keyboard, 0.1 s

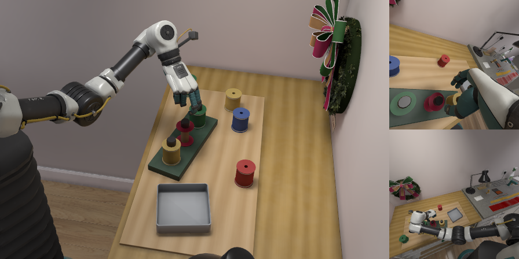R 5 873 1067, 0 100 0, 60 0 -80, 49, tips 15 15 125, 24 79 125, 6 79 126, -10 40 66, -21 39 59. Base. Camera 1945, 2 67 74, 100 -3 0

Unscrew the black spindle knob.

> f8 w1 e2 x9 thumb 0 -2 0 index 0 1 0 middle 0 2 0
